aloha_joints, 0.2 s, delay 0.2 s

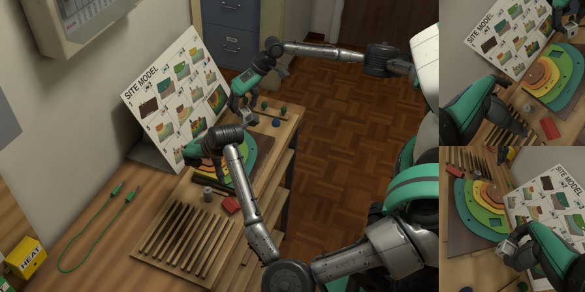R joints 67 46 -52 84 79 -67 -20, 606 -197 91, 0 0 -100, 68 74 0, 27, tips 15 25 124, 24 67 125, 7 67 125, -10 42 59, -22 40 53. L joints 64 36 -44 100 51 -83 21, 578 122 144, -2 1 -100, -92 40 2, 96, tips 15 12 123, 24 -106 124, 6 -106 125, -10 -40 66, -22 -39 60. Torso joints 231. Base. Camera 190 780 973, 33 -63 -70, -90 -43 -4
[1.112, 0.629, -0.760, 1.754, 0.892, -1.448, 0.368, 1.00, 0.015, 0.012, 0.123, 0.024, -0.106, 0.124, 0.006, -0.106, 0.125, -0.010, -0.040, 0.066, -0.022, -0.039, 0.060, 1.176, 0.801, -0.907, 1.467, 1.384, -1.163, -0.350, 0.28, 0.015, 0.025, 0.124, 0.024, 0.067, 0.125, 0.007, 0.067, 0.125, -0.010, 0.042, 0.059, -0.022, 0.040, 0.053, 0.231, 0.000, 0.000, 0.000]

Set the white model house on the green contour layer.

[1.113, 0.629, -0.759, 1.754, 0.893, -1.449, 0.368, 1.00, 0.015, 0.012, 0.123, 0.024, -0.106, 0.125, 0.006, -0.106, 0.125, -0.010, -0.040, 0.066, -0.021, -0.039, 0.060, 1.251, 0.668, -0.929, 1.306, 1.528, -1.273, -0.673, 0.12, 0.016, 0.029, 0.124, 0.023, 0.064, 0.125, 0.007, 0.064, 0.125, -0.010, 0.042, 0.059, -0.021, 0.041, 0.054, 0.230, 0.000, 0.000, 0.000]
